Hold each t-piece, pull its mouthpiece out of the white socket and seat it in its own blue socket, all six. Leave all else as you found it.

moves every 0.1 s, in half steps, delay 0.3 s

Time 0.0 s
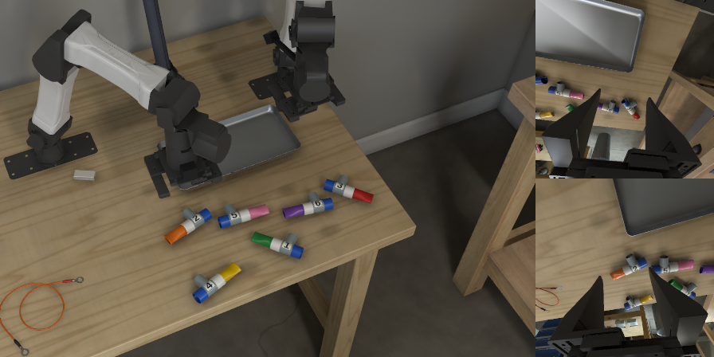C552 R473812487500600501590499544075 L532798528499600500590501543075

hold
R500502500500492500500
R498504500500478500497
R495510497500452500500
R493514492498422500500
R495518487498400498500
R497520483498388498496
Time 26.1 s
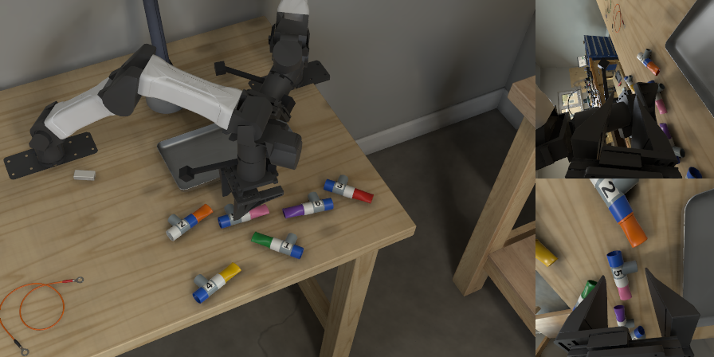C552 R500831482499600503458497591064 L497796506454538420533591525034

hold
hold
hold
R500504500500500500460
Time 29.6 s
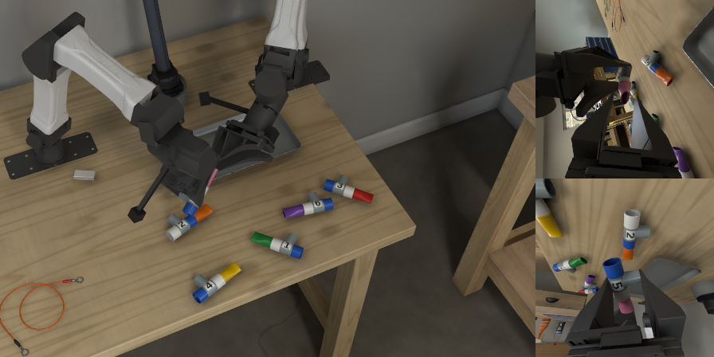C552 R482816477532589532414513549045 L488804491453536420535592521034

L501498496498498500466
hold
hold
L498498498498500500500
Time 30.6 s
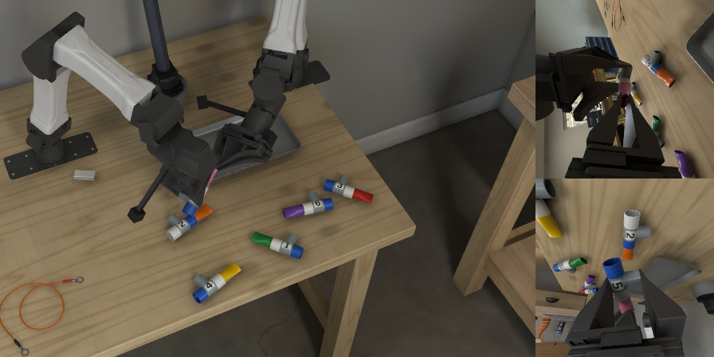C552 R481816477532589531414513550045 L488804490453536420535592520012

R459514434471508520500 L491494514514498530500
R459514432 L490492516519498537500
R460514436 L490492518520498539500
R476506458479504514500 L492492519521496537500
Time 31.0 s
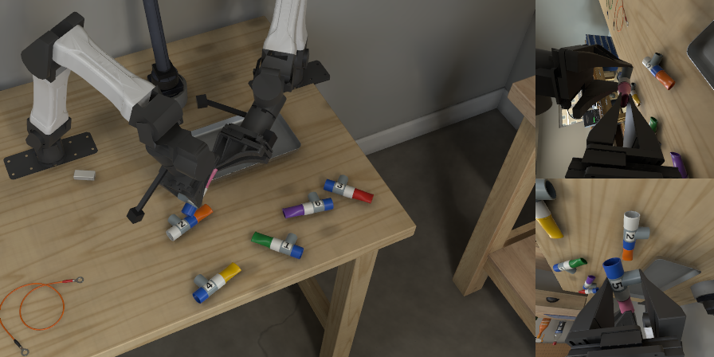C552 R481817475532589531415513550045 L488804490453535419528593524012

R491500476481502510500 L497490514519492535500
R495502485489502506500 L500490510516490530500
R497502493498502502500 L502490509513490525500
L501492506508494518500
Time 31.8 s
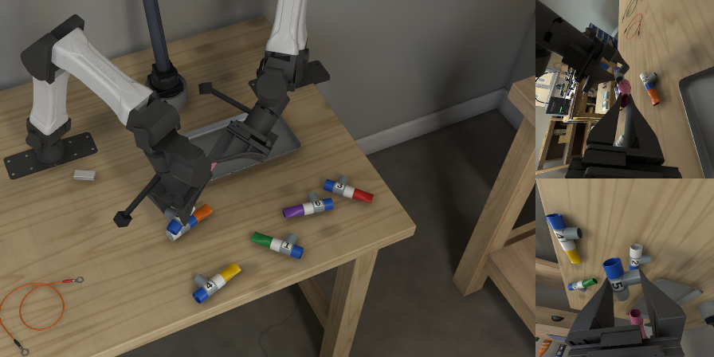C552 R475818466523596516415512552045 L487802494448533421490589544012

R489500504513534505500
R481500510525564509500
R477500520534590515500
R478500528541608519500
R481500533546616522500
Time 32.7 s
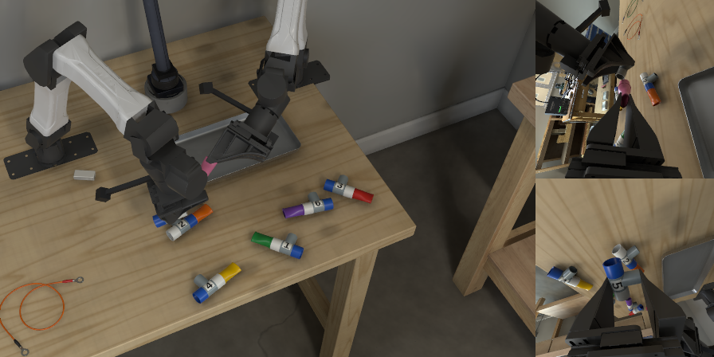C552 R470818471526594524471484594045 L488802494448533421490589544012

R524500520554616534500
R530500513554614534500
R536500502556614536500
R538498494558612537500
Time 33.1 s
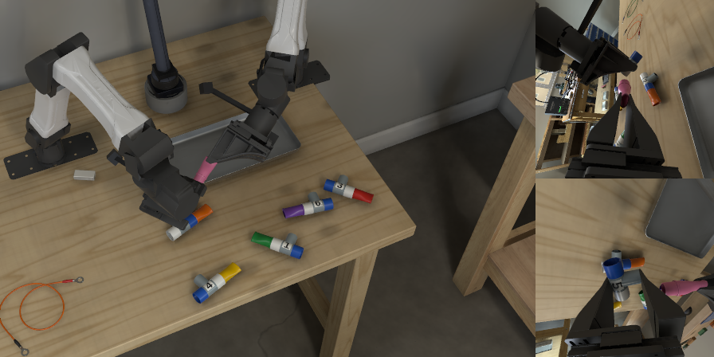C552 R471818477531589533556455570045 L488802494448533421490589544012

R538498484560608537500 L498496500
R536498477556598536500 L497496497
R529500478545576528500 L493498492
R520500482531552519500 L494500491
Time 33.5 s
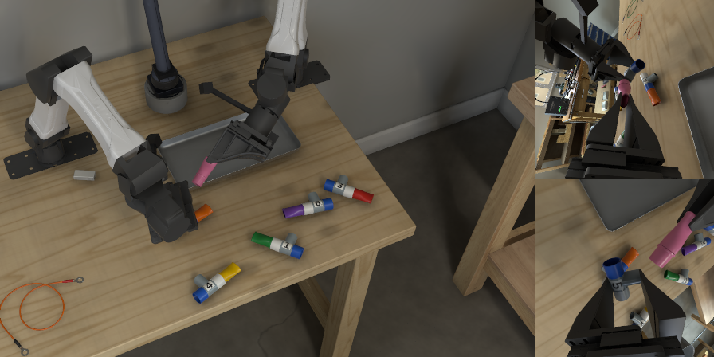C552 R476818478536585538591458507045 L488802494448533421490589544012

R513500488516528510500 L494500491
L496498491
R504498499504504501500 L497498493
hold
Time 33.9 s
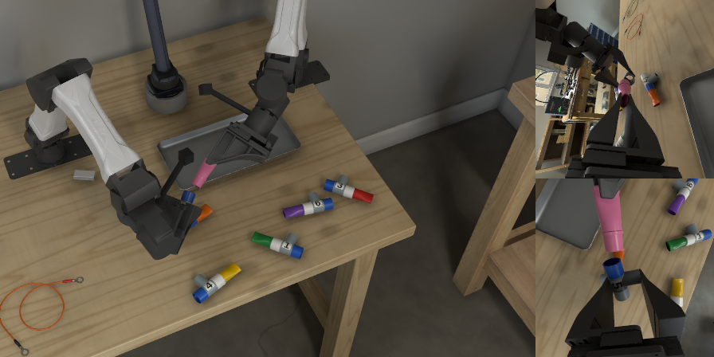C552 R481818474541580543585482451045 L487802493447533422490589544012

hold
hold
L497500493
L496502489
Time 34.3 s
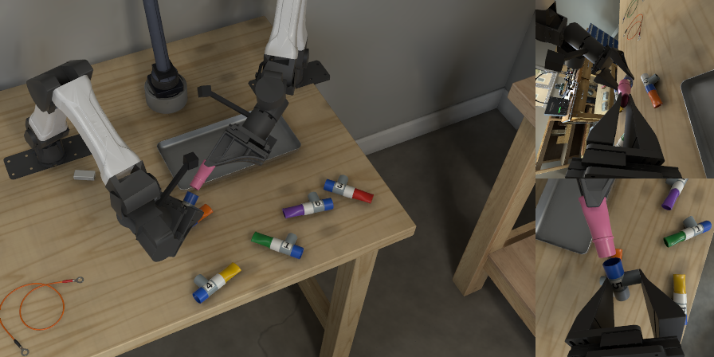C552 R482818473541580543583486446045 L486803492447533422490589544012

L495504487
L493504484
L496510489
L501514494
R502498500 L506520499
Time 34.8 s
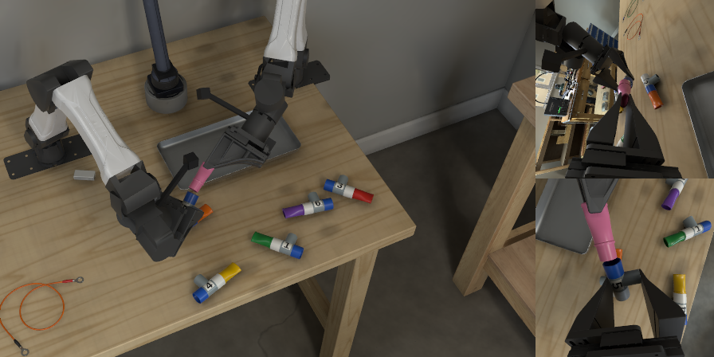C552 R482818473541580543583486446045 L486804491447533422490589544012

R502498500500502498500 L506524501
R502496500495502503500 L502520498
R500494500490504508500 L497510495
R498490500485506511500 L495504495
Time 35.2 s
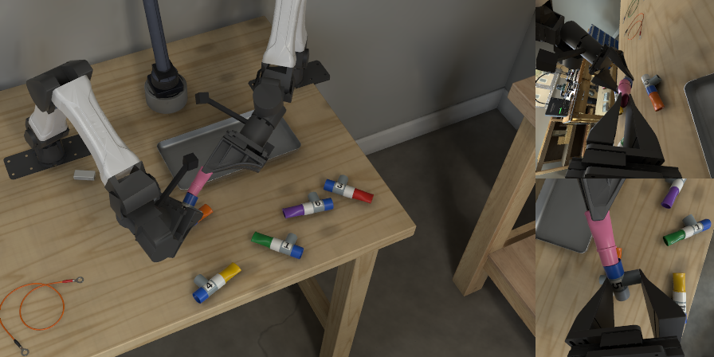C552 R482818473541581543583486446045 L486806490447532421490590543012

R498490500483506513500 L493500494
R498492500483506511500 L493500494
R500492502488504508500 L495498495
hold
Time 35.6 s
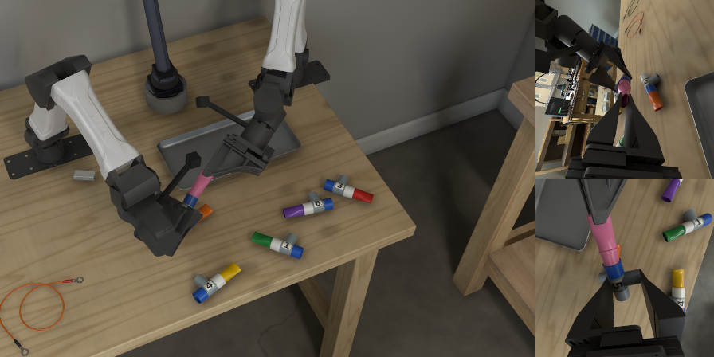C552 R482818472538585536583486446045 L485807489447531421489590543012

R503494505500502500500 L498498498
R505494505
hold
R507490508505500497500
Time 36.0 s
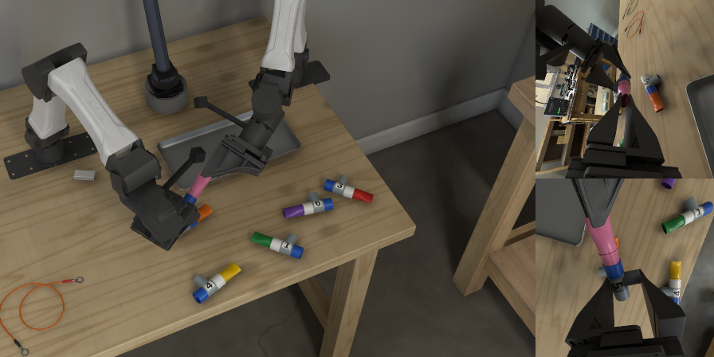C552 R481817472532591527583487445045 L484807488447532421490589543012

R517474528512498490500 L500502490500496498500
R528456551524498485500 L502504482500492498500
R537440567536498477500 L503508478499492494500
R539428576545498473500 L505512477495492487500
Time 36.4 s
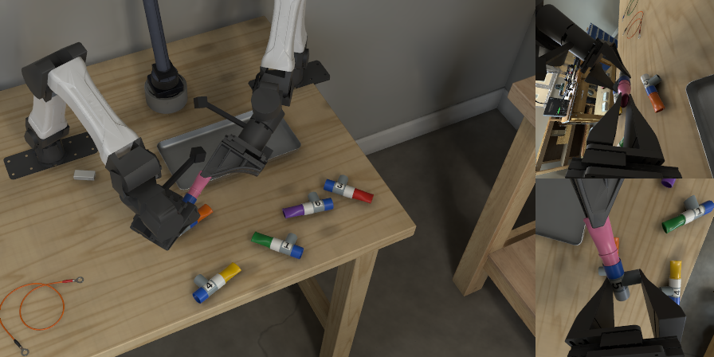C552 R481817472532591527583487445045 L484806488447532421490589543012

R542420583552498468500 L509510477485496472500
R541416584556500467500 L510508480474502458500
R541416586561500464500 L510506482467506444500
R539416584563502464500 L510502484463508441500
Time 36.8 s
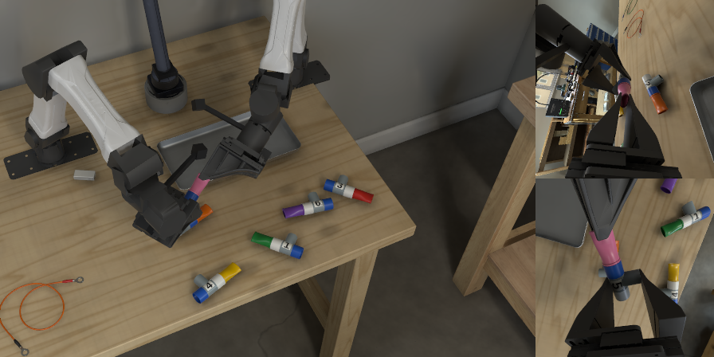C552 R482816474533590528584486447045 L484807487448533421493591542012

R539418586562502466500 L512502484465508443500
R538418588557502471500 L512500484471506455500
R536418590553502474500 L512500484491494484500
R533424585548504477500 L512502484507482514500
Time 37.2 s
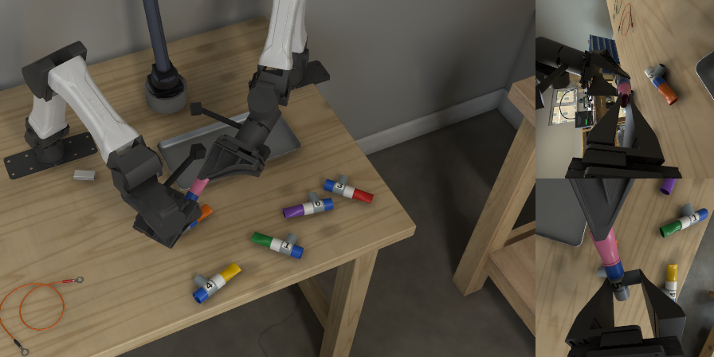C552 R482816474534589529584485448045 L483807486449532420523594524012

R522446558536504483500 L507500487512484521500
R511474527523504489500 L504498493507490514500
R499498494507506497500 L502498500505498507500
R490516469492506507500 L498498508503500505500
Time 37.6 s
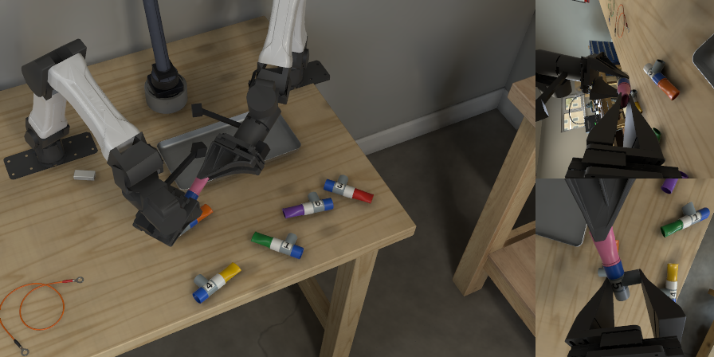C552 R482816474532591527584486448045 L483807487449533421526594522012

R486520468490506508500 L496500509503502505500
R491516476
R496508489495502503500 L499500504502502502500
R502500498498502500500 L500498502502500500500
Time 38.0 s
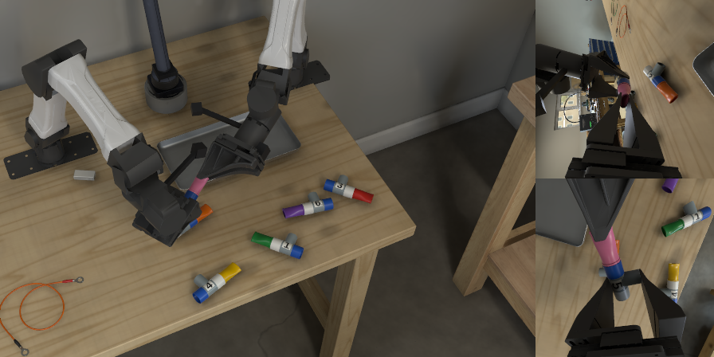C552 R481817472532591526584486447045 L483807487448533421524594523012

R502498500500502500500
R502500498
L500500500
hold
L500500502500500502523
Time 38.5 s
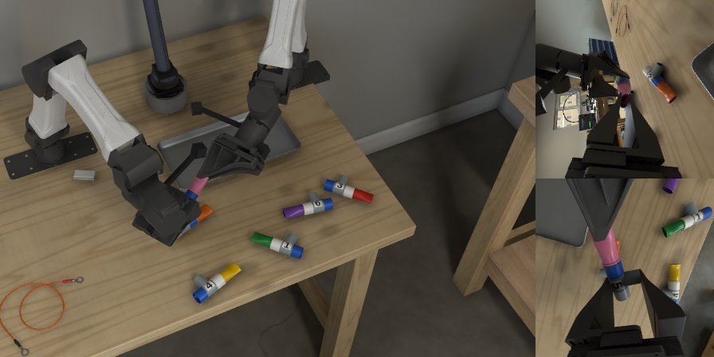C552 R481816473532591527583486446045 L484807487448533421523594524012

hold
hold
L498498500
L500498502
L508492512500500500500
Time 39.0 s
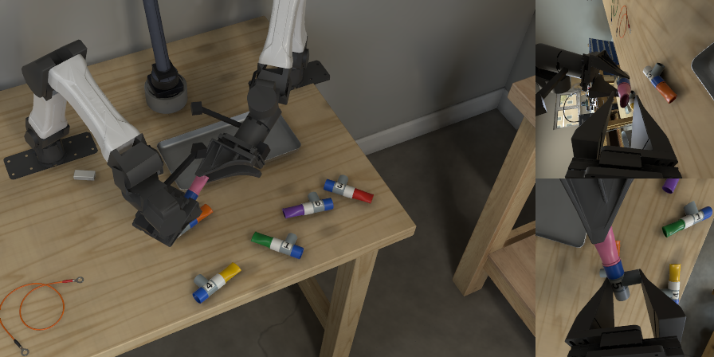C552 R481816473532591527583486446045 L484807487448532421523594524035

R501500496498498500500 L517482526500500498500
R506502499492486498500 L535466548500500492500
R513506507486466497500 L547458565501500486500
R521514515475436495500 L546462563501500484500
R528520520467408491500 L536476551501500486500
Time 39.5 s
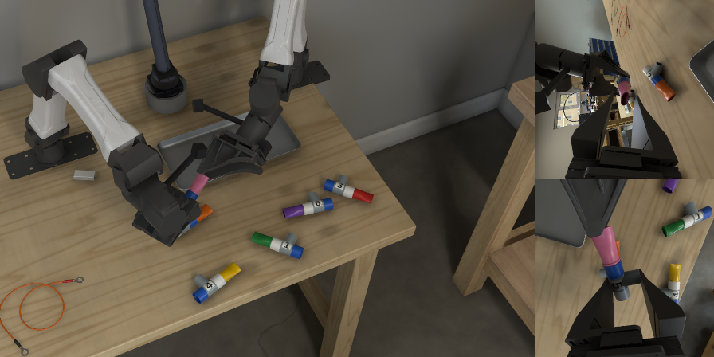C552 R481816473532591527583486447045 L485806489449533421523594524035

R534524524463388490500 L520488531500500490500
R535526526461378490500 L509496516
R538526524463374490500
R539524521465374491500
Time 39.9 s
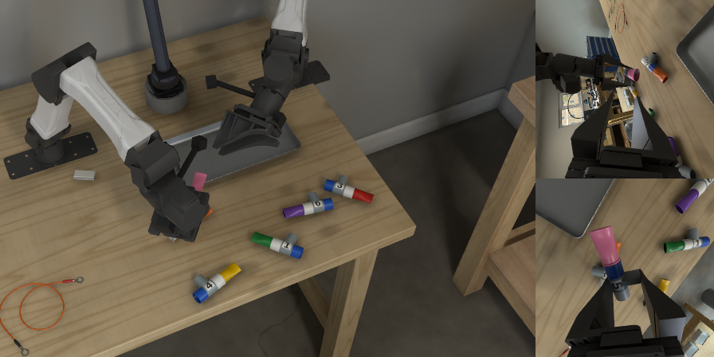C552 R485818475527593524596477482045 L493798499452537420531592524035

R543524517467372493500
R546524514469372493500
R552526513470372496500
R560526517472374498500
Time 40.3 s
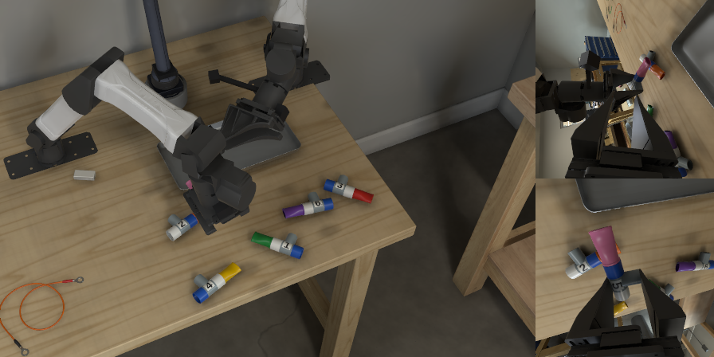C552 R492823479516597518576476560045 L494798501453538420533591524035

R557534518477386501500
R549540519483406503500
R532548515491438506500
R518548510495468505500
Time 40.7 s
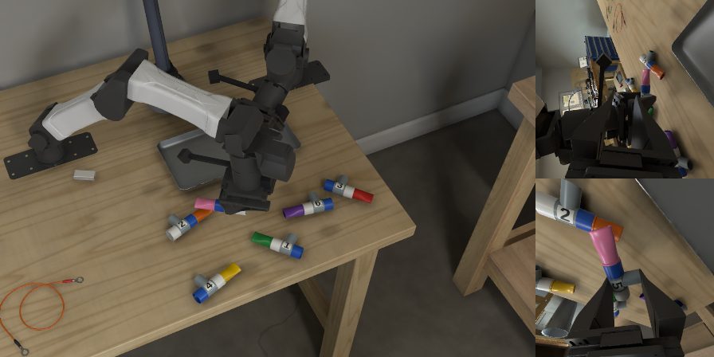C552 R502827482509599509505491599045 L494798501453538420533591524035

R500500500500500500500 L500500500500500500500
hold
hold
hold
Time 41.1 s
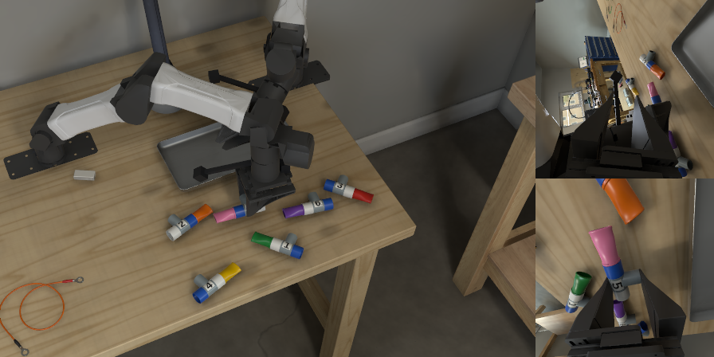C552 R509835485503600504461497592045 L494798501453538420533591524035

hold
L502496500
R502502502500498500500 L507492508
R503508503500496502500 L514486519
R504518501500494502500 L523480538
R504526499500492502500 L528478551500502498500
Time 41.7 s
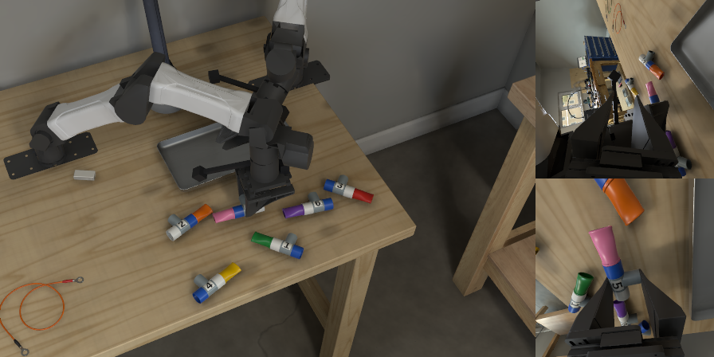C552 R508833485504600504464497593045 L494797501453538420533591524035

R504526499500492502500 L526482549
R502520498 L518488539
L509494524
hold
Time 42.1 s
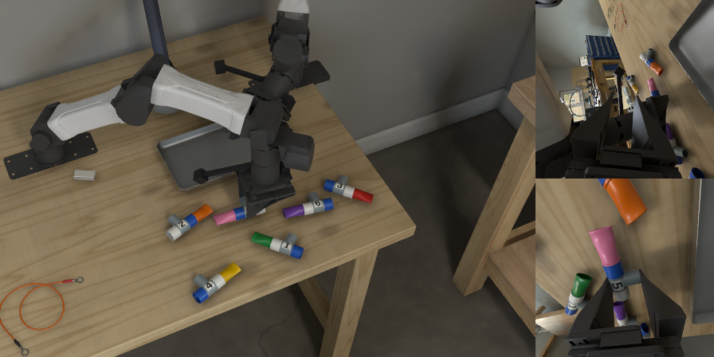C552 R509835485503600504462497592045 L498794507453537420533592523035

L501502504
hold
R500504498498500502519
hold
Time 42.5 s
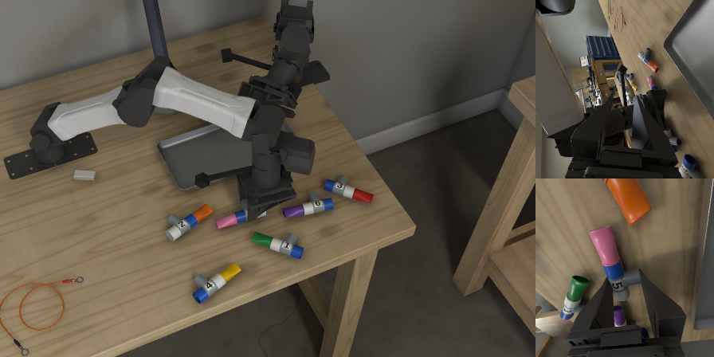C552 R509837485503600505460497592045 L500792511453537420533591523035

hold
hold
R500500500
R500488500498500498500
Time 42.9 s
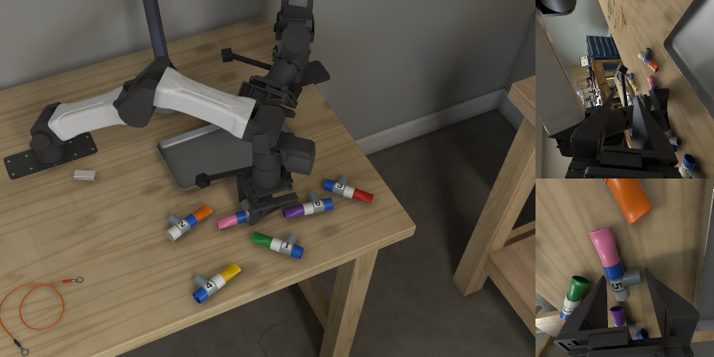C552 R509838485502600504460497592064 L501792511453537420533591523035

R497472497499498496500
R494452482497496493500
R488440463495492493500
R478448432493484492500
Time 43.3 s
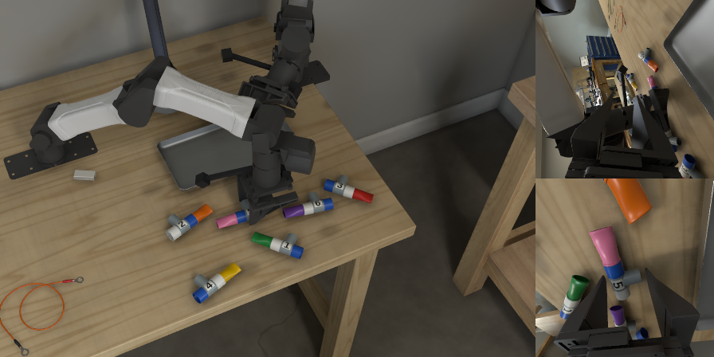C552 R509836485503600504460498592064 L501792511453537420533591523035

R469462404493476494500
R461474383493470496500
R455480374493468496500
R448480372493468496500
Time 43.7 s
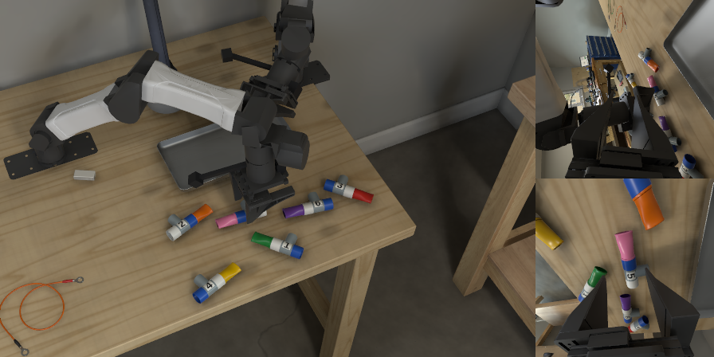C552 R506828476507600502454502589064 L501792511453537420533591523035

R445482376492468498500
R444488390494472501500
R449496411496476501500
R463508445500484502500
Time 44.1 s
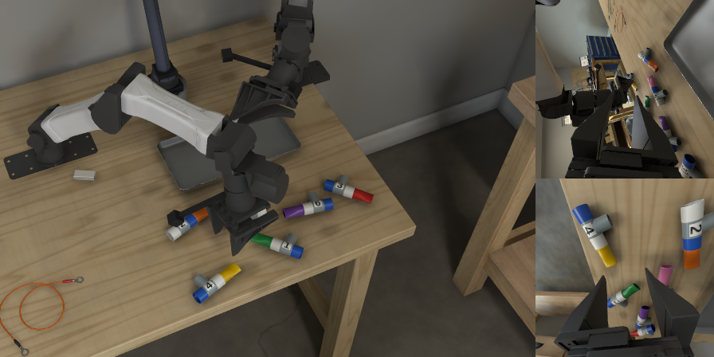C552 R498825453509600499437507578064 L501792511453537420533591523035

R478514471500490502500
R492510490500496502500
hold
R500500498
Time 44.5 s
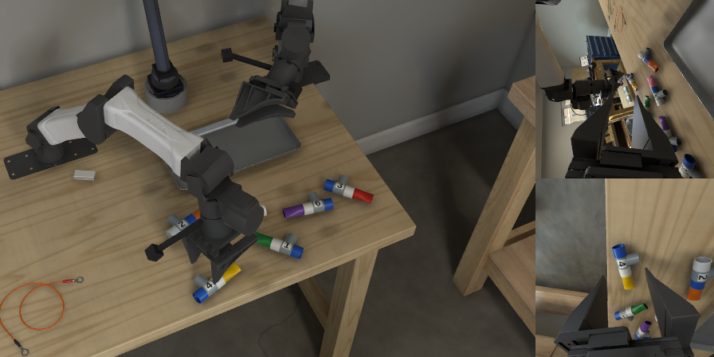C552 R489825439508600498427507568064 L501792511453537420533591523035

hold
R500502500
R502510500502498502500
R504520501503498505500
R503536503505498507500
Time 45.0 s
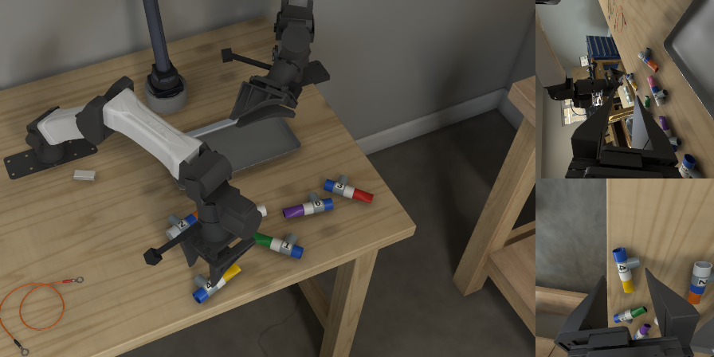C552 R489825438508600498427507568064 L501792511453537420533591523035

R505550505505496507500
R503554503505496507500
R502548500505498505500
R500536500
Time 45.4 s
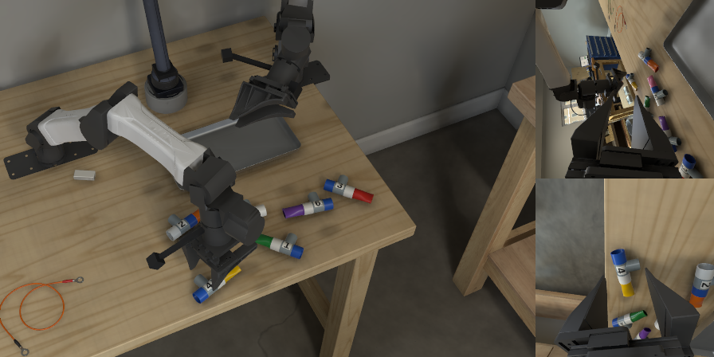C552 R489830439505600500426504567064 L501792511453537420533591523035

R500522500502498502500
hold
hold
hold
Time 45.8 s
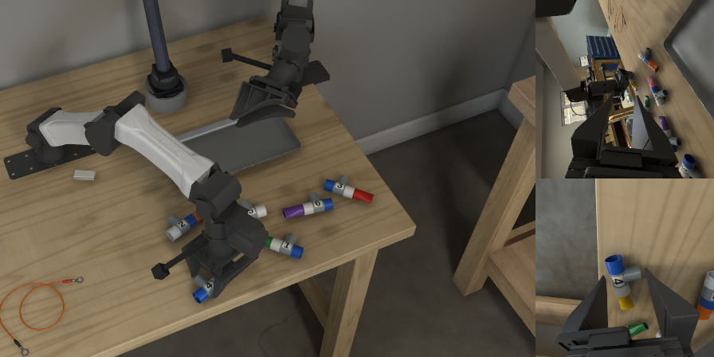C552 R490838439502600503425500567064 L501792511453537420533591523035

R502504500500500500460
R502504500500500500460
R500502498500500500460
R500502498500500500490
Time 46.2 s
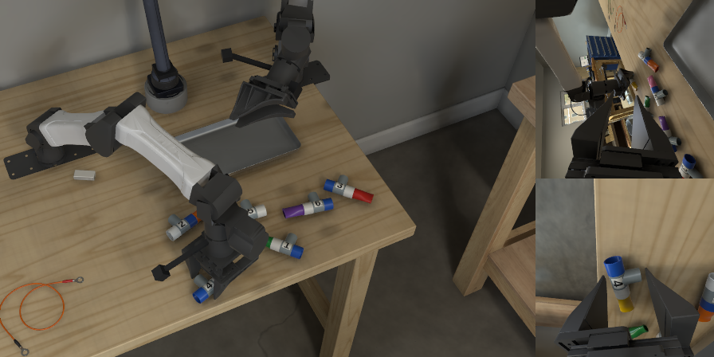C552 R490838439502600503425499567064 L501792511453537420533591523035

R502502498500500500490
R502496498500500500490
R502488498498500498500
R503474503499498496500
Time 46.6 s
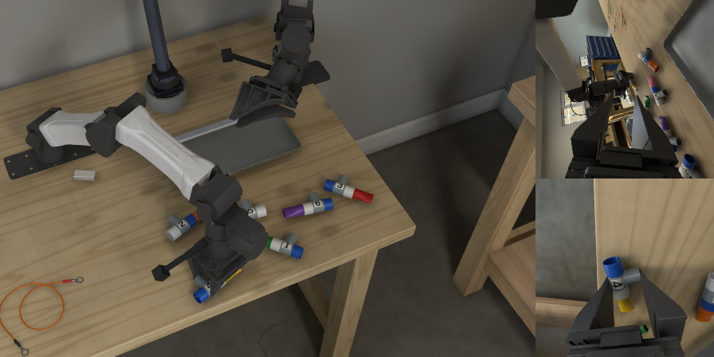C552 R490838439502600503425499567045 L501792511453537420533591523035

R504456511500496492500
R504438531505492485500 L496504499
R500428557510488480500 L493508492
R494432587520484474500 L488514479
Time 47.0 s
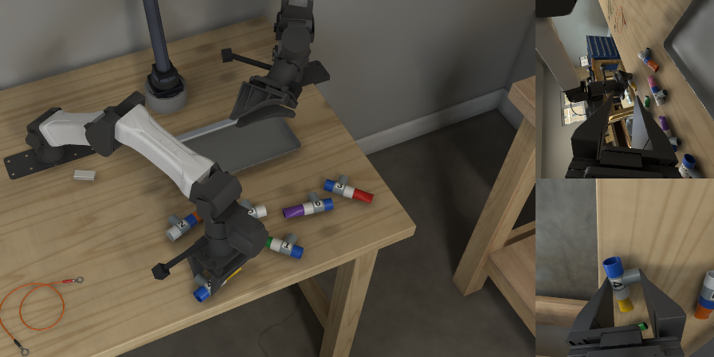C552 R490835439503600503425500566045 L501792511453537420533591523035

R483440609525480471500 L481520465
R474448621527478469500 L472524451
R469456624527480471500 L467528442
R471464608522482474500 L467526444
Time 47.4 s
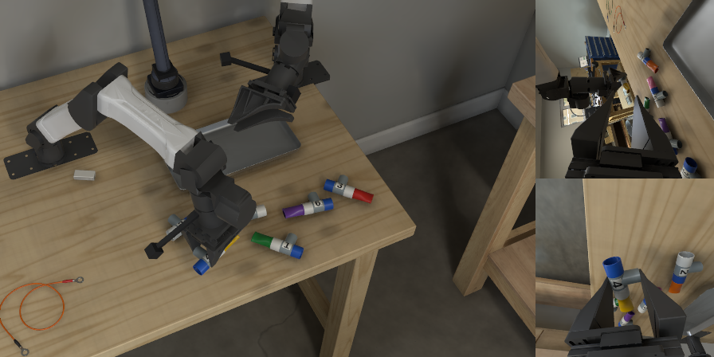C552 R489822453519597514420507560045 L498795508453538421534591524035

R473472588517486477500 L473524453
R481484559512490484500 L482516468
R489492534508494491500 L490508481
L494500491
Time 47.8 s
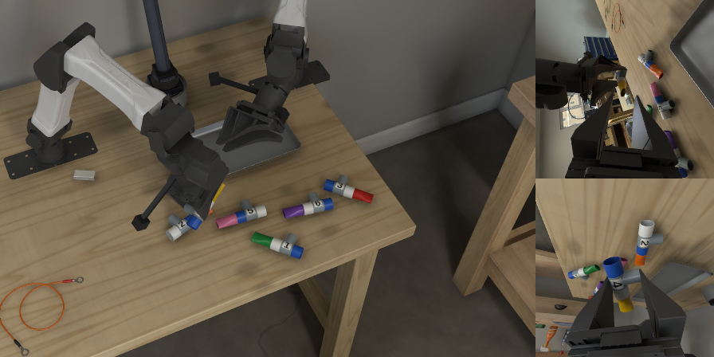C552 R484815473532590531415513551045 L493800499453538421534591523035

hold
R500498502
hold
L501498494
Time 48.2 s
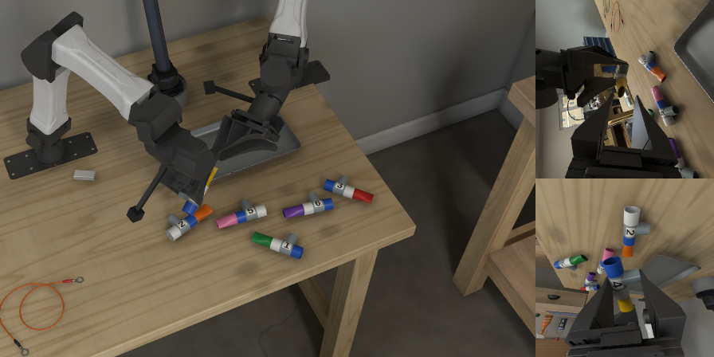C552 R482815477534588534415514550045 L491801497453538421534591524035

L498498489498500500500
L494500482496502499500
L488504469495502497500
L486508462493504496500
L485506466
L489504477
